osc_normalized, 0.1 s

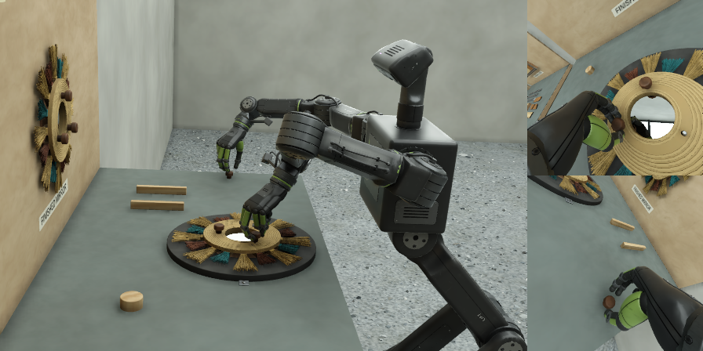R 458 -587 883, 0 0 -100, 70 71 0, 34, tips 14 22 124, 24 71 125, 7 71 125, -10 41 66, -21 39 59. L 400 52 905, 0 -1 -100, -84 -54 0, 19, tips 15 -30 124, 23 -65 125, 6 -63 125, -10 -43 56, -22 -42 51. Base. Camera 508 1628 1580, -7 -95 -31, -100 6 6

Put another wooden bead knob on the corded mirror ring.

[0.000, 0.000, 0.000, 0.000, 0.000, 0.000, 0.30, 0.000, 0.000, 0.000, 0.000, 0.000, 0.000, 0.000, 0.000, 0.000, 0.000, 0.000, 0.000, 0.000, 0.000, 0.000, -0.003, 0.001, -0.001, -0.005, -0.005, -0.357, 0.91, 0.000, 0.000, 0.000, 0.000, 0.000, 0.000, 0.000, 0.000, 0.000, 0.000, 0.000, 0.000, 0.000, 0.000, 0.000, 0.000, 0.000, 0.000]
